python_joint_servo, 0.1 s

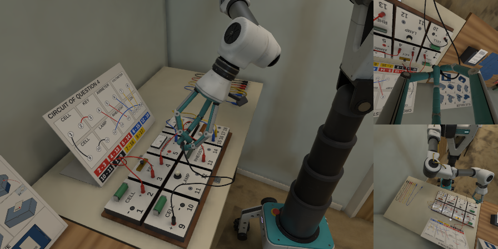R joints 89 1 -107 108 51 -72 50, 519 248 271, 46 24 -85, 28 88 40, 17, tips 0 4 196, 19 7 198, 19 -9 178. Torso joints 514. Base. Camera 444 753 711, 9 -79 -60, -99 -12 0
arm.servo_j([1.550, 0.025, -1.867, 1.888, 0.883, -1.253, 0.869])
arm.gripper.move(0.017)
arm.move_thumb(0.000, 0.004, 0.196)
arm.move_index(0.019, 0.007, 0.198)
arm.move_middle(0.019, -0.009, 0.178)
torso.move(0.514)
base.move(0.000, 0.000, 0.000)

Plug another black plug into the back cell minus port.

arm.servo_j([1.453, -0.041, -1.917, 1.684, 0.714, -1.167, 0.922])
arm.gripper.move(0.002)
arm.move_thumb(0.000, 0.011, 0.193)
arm.move_index(0.002, 0.000, 0.192)
arm.move_middle(0.018, -0.010, 0.178)
